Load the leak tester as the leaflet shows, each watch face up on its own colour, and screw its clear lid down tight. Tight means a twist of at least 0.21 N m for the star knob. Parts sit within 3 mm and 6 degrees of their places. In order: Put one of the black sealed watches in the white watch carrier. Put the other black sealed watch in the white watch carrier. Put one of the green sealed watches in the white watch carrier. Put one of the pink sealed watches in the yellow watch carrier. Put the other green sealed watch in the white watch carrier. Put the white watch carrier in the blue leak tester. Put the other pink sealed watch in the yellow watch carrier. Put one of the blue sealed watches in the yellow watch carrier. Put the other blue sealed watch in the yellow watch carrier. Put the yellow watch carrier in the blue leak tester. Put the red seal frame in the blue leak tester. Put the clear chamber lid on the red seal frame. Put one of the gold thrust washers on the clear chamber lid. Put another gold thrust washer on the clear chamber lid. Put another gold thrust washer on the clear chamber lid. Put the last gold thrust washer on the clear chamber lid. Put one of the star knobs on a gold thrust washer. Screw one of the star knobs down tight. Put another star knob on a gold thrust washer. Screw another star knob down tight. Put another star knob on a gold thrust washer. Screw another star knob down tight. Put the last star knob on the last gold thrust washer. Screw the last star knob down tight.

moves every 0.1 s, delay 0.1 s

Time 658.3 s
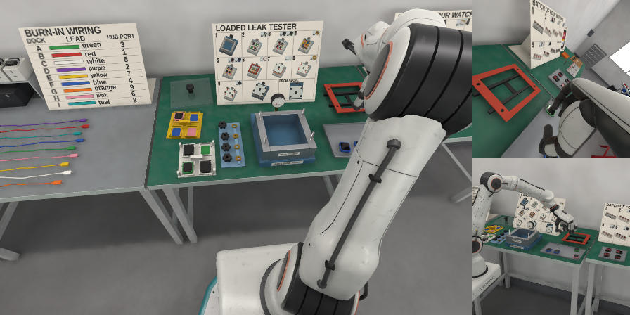C554 R625642410500600500596500530025t524534654i523599657m509562605r486557594l469555584e555540305 E494554

R547529496500510498500
R533529497500506498500
R521528498501504498500
R511521498
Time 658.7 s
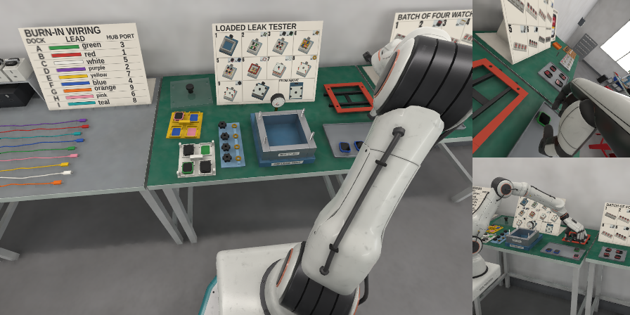C554 R643655408500600500598500518025t524534654i523599657m509562605r486557594l469555584e564547314 E494554

R504515499
R501507499
hold
hold
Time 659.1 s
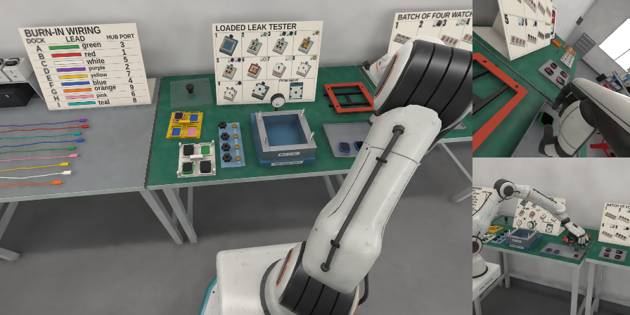C554 R645660408501600500599499517025t524534654i523599657m509562605r486557594l469555584e567550316 E494554

hold
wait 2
R498499499
hold
hold
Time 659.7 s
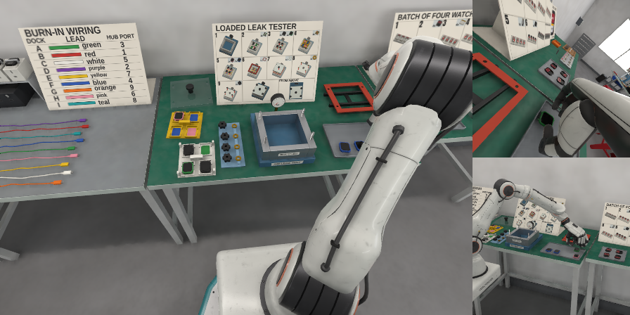C554 R645660408501600500599499517025t524534654i523599657m509562605r486557594l469555584e567550316 E494554

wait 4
R501504500t500502500i500499500
R503510502t500506499i501495498m500500498r500500498l501500499
R503512502t499502500i500499500m500500501r499500500l501500500
R501509501t500505499i501496499m500500498r500500498l501500498
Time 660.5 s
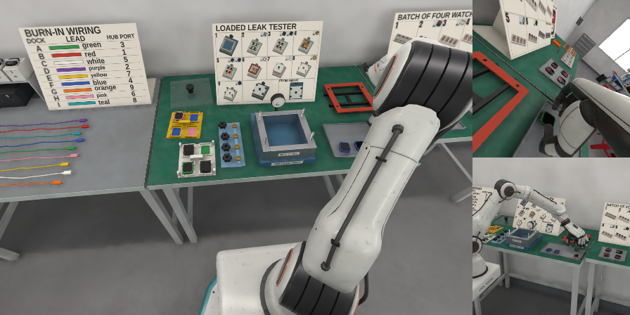C554 R645663409501600500599499517022t524536654i524597656m509562605r486557593l470555584e568551318 E494554

R500506499500499500500t500499501i500500501m500500501r500500501l500500501
R500503499t500501500i500498500m500500499r500501500l500501500
Rt500498501i499501501m500500502r500500501l500500501
Ri500501500
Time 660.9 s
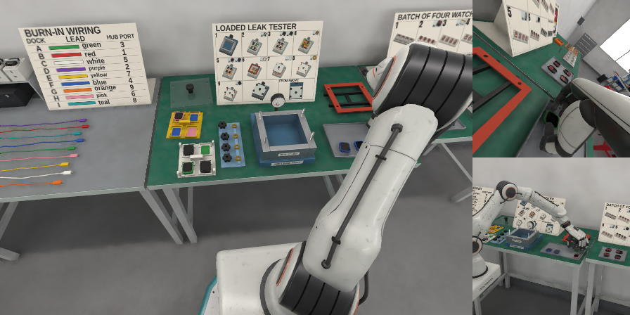C554 R646666409501600500598499518019t524538654i524595656m509562604r486557593l470556584e568553319 E494554

R499499499
hold
Rt500503500i500497500
Rt500505500i500495500
hold
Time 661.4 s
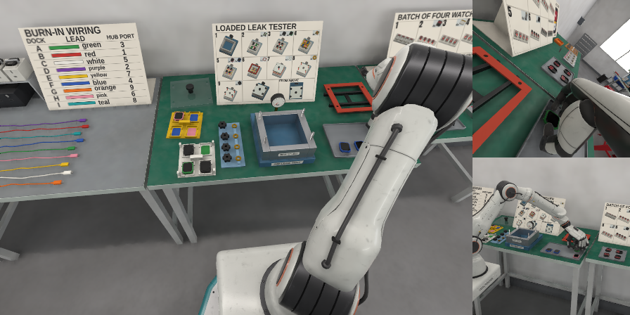C554 R646666409501600500598499518017t524540655i524594656m509562606r486557594l470555584e568553319 E494554

Ri501495500
Rt500499499i500498499
Rt501502498i501496498m500500497r500501497l501500498
Rt501506497i501494497m500499495r500500496l501501496
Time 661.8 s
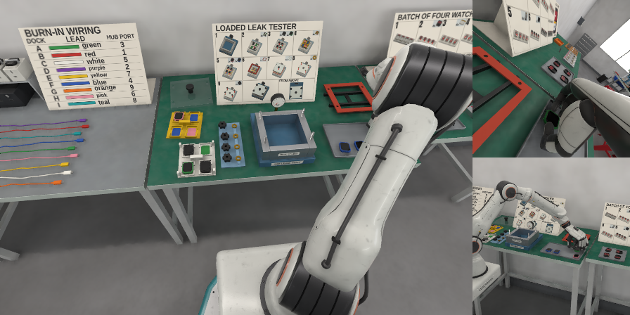C554 R646666409501600500598499518016t524540655i524592656m509562605r486557594l470555584e568553319 E494554

Rr500500496
Rt501508498i501493498m500500495r500500496l501501496
Rm500500495r500500496l501501497
Rm500500496r500501496l501501497
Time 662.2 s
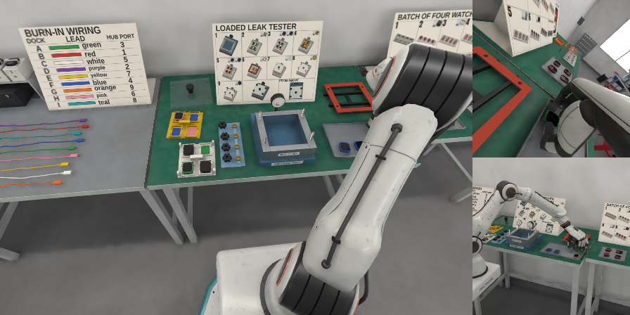C554 R646666409501600500598499518016t524540655i525592656m509561599r486557588l470557579e568553319 E494554

Ri501492497m500500496r500501496l500501497
Rm500500496r500501496l500501497
R499498499m500500496r499501496l500501497
R499491499m500501496r499501497l500501497
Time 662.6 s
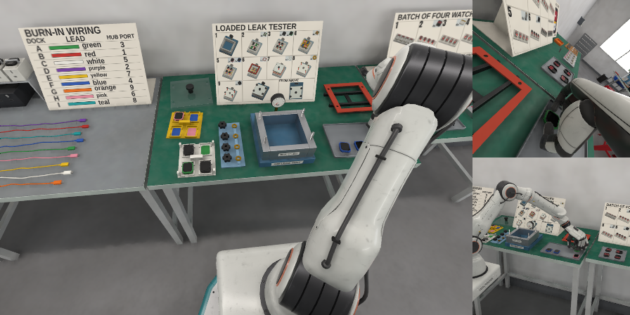C554 R646666409501600500598499518016t524540655i524592657m509561593r486558583l470558575e568553319 E494554

R497482499
R491473498t500508497m500502498r500502498l500501498
R482468496
R470465494499501500500
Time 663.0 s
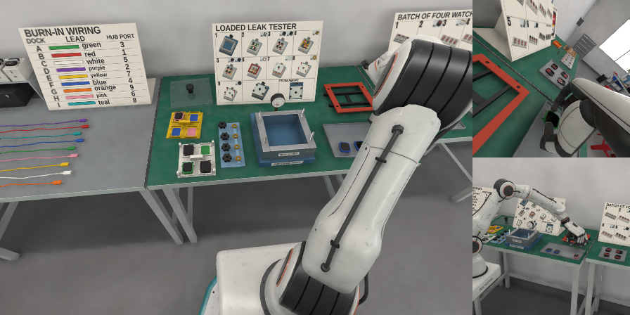C554 R642656409501600501598499517017t524540655i524592657m509563589r486560580l469560572e565548315 E494554

R458465493
R447468492499501500500
R440472490
R437478490499501500500
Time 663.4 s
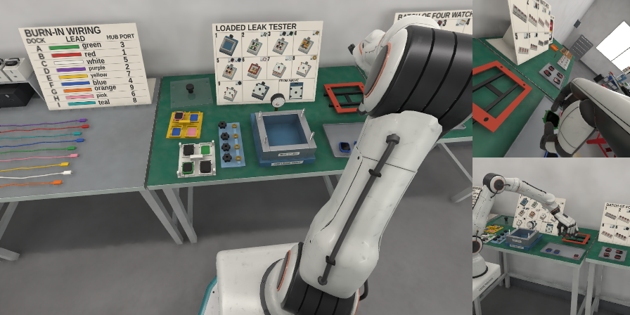C554 R624644406502600501599498516017t524540655i524592657m509563589r486560580l469560572e557541308 E494554

R436482490499501501500
R435486490
R435489489499501501500
R435491489
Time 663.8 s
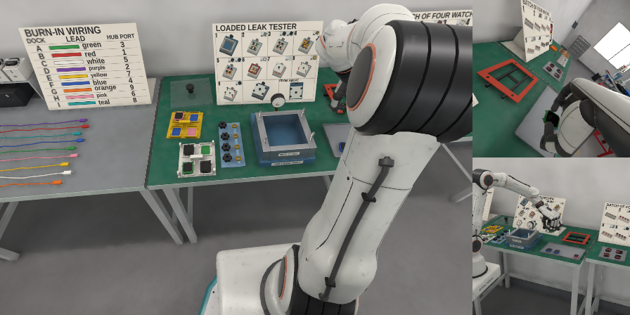C553 R596637402503600501599497515017t524540655i524592657m509563589r486560580l469560572e546535298 E494554

R434493490
R435495490499501502500
R434497489
R433498490
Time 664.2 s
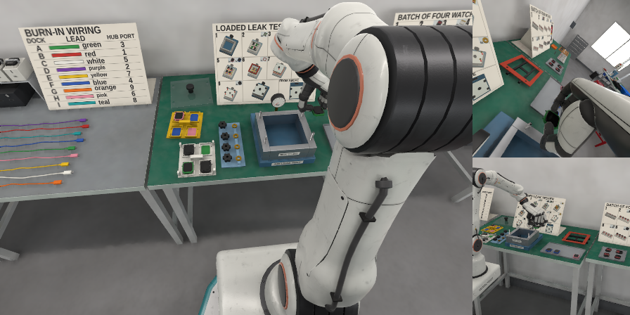C553 R568634398503600501599497513017t524540655i524592657m509563589r486560580l469560572e539533292 E494554

R434500490498501501500
R434502490
R434504490
R435506490499501502500
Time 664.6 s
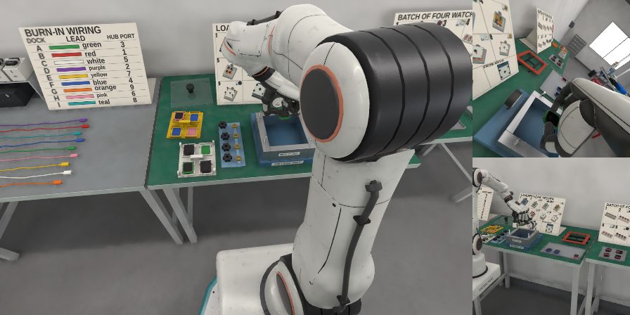C553 R539634394504600500599496512017t524540655i524592657m509563589r486560580l469560572e533533292 E494554

R435508490
R435511490
R436513490
R436517490500501502500
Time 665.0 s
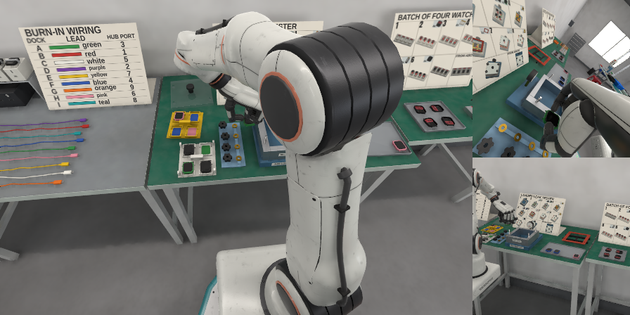C553 R511638389503600500599497510017t524540655i524592657m509563589r486560580l469560572e524536296 E494554

R439521491
R445525492
R455527493499501502500
R468528494
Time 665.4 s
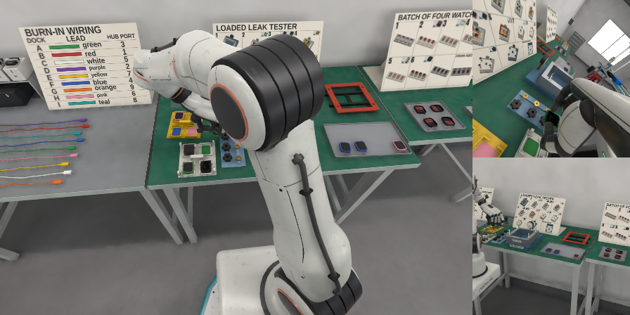C553 R486648386503600500600497509017t524540655i524592657m509563589r486560580l469560572e512542303 E494554

R479527496
R489521498
R496514499
R500506499
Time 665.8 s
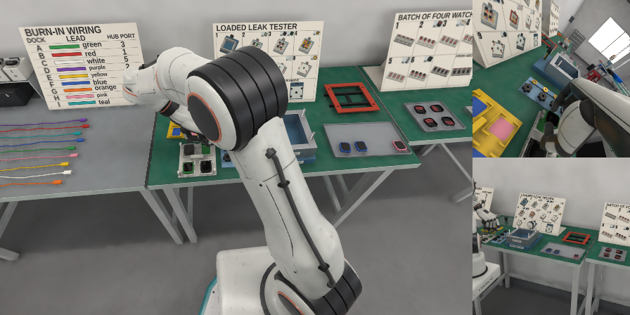C554 R478658385503600499600498508017t524540655i524592657m509563589r486560580l469560572e504548307 E494554

R501502499
hold
hold
hold
hold
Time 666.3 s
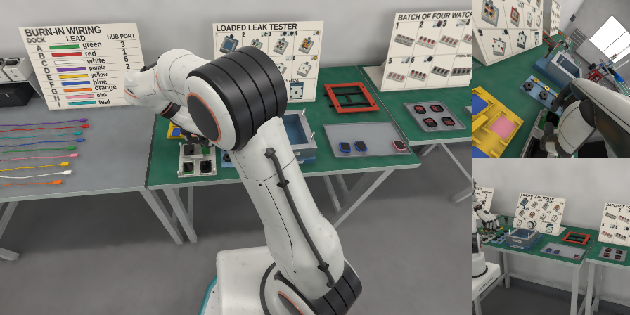C553 R477660384501600499600499509017t524540655i524592657m509563589r486560580l469560572e504548308 E494554

hold
R502499500
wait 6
R499505497
R497511495500499500500
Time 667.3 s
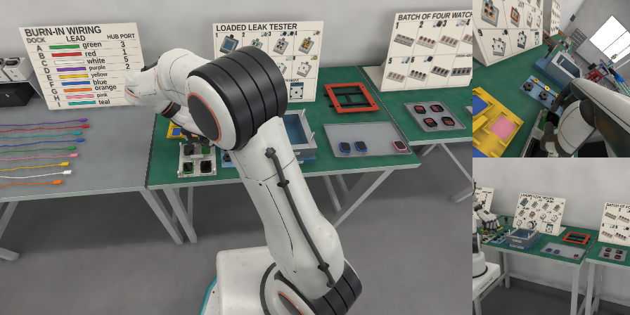C553 R477660385501600500600499509017t524540655i524592657m509563589r486560580l469560572e504548308 E494554

R498513495
R499511496
R500507498
R500504499
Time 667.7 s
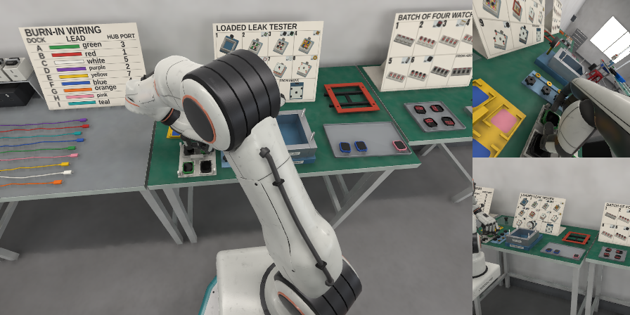C553 R476666383502600499600498509017t524540655i524592657m509563589r486560580l469560572e502549308 E494554

R500502501
R501500502
R501500501
R501501500
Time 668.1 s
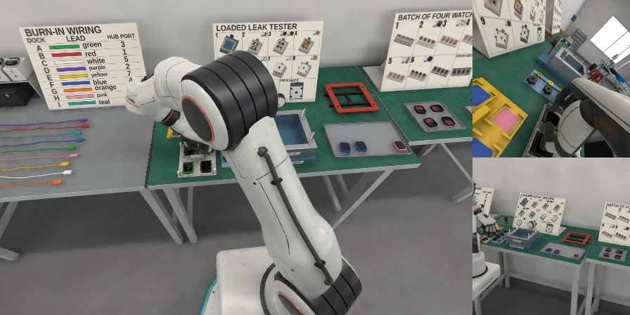C553 R476667384502600499600498509017t524540655i524592657m509563589r486560580l469560572e502550309 E494554

hold
hold
R501499499
hold
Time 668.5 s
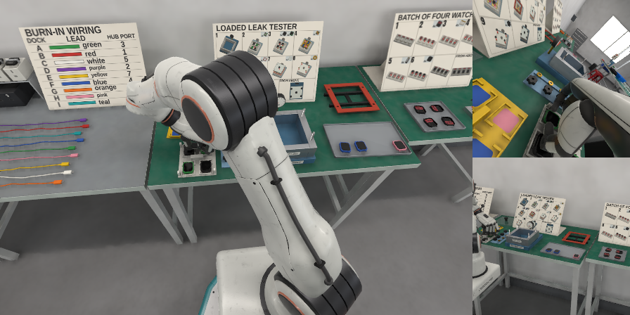C553 R476667384502600500600498509017t524540655i524592657m509563589r486560580l469560572e502550309 E494554

hold
hold
Rt500505498i501495498
R501500499t500501500i500499500
R501501499t500499500i500501500
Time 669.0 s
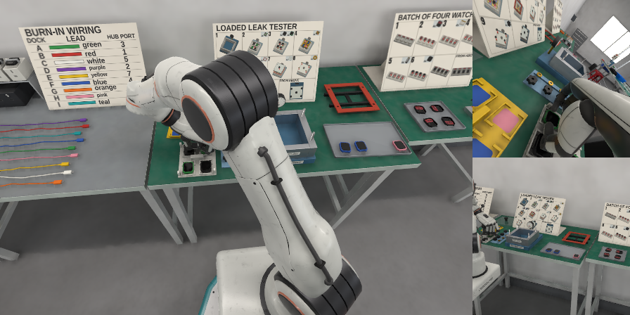C553 R476666384502600499600498509017t524540655i524592657m509563589r486560580l469560572e502550309 E494554

Rt500498500i500502500
hold
hold
hold
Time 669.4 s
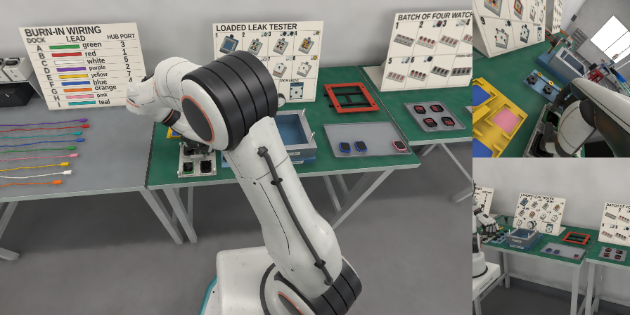C553 R476667384501600499600499509018t524539655i525593656m509563589r486560580l469560572e502550309 E494554

hold
R501498499i499502501
R500491499t500498500
R499484498t500499500m500500501r500500501l500500501
R497478493t500501500m500499507r500497504l500499502
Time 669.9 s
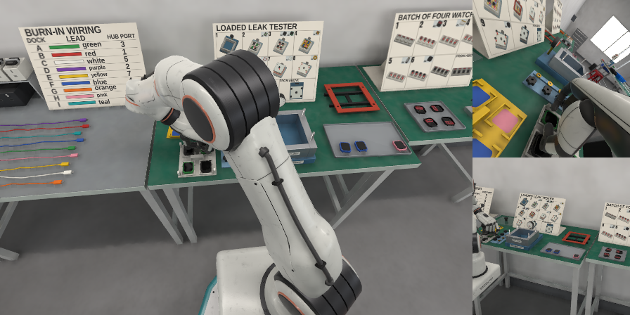C554 R476664383501600499600499509021t524537655i524595657m509563589r486560580l469560572e502549309 E494554

R496477490m500499508r500498509l501497507
R495480489m500500509r500499506l502495507
R496487491m500500508r500499504l501498507
R498493495m500499507r500500503
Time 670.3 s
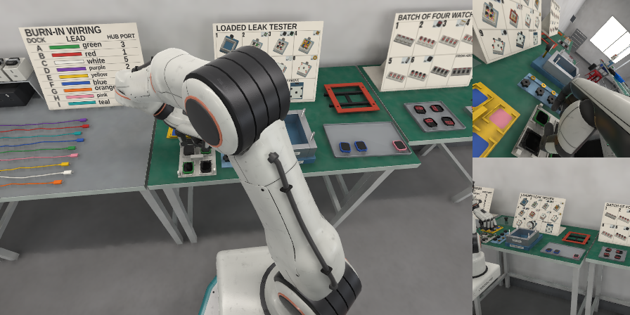C553 R474656380501600500600499510019t524539655i524595657m509563599r486558587l470555579e504546305 E494554

Rr500500503l500501504
Rm500500502r500500503
Rr500500503
Ri500500501l501499501
